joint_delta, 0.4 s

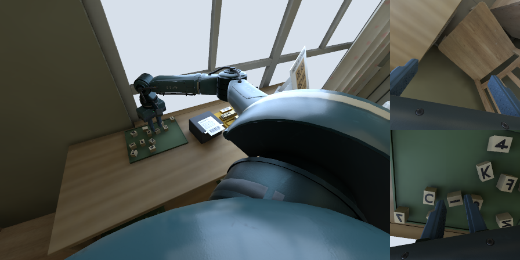R joints 73 48 -80 78 -100 84 -149, 531 -315 832, 0 0 -100, 2 100 0, 29. L joints 105 29 -93 72 102 -98 44, 549 172 1050, 0 0 -100, 0 100 0, 110. Torso joints 362. Base. Head -50 45. Camera 82 -62 1292, 46 -54 -71, -76 -65 0

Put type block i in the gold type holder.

R488498497494494485499500 B500500500
